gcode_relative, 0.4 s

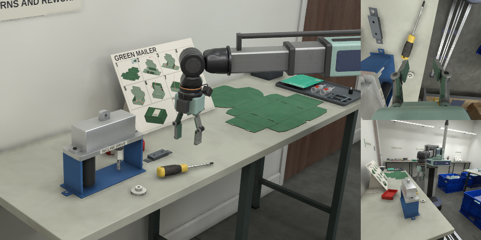R 545 -464 919, 0 0 -100, -17 98 0, 56. Camera 1678 520 1581, -69 -62 -38, -68 73 5

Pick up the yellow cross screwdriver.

G91 G1 X-8.5 Y-32.9 Z-36.6 A0.0 B0.0 C-18.7 S56.0
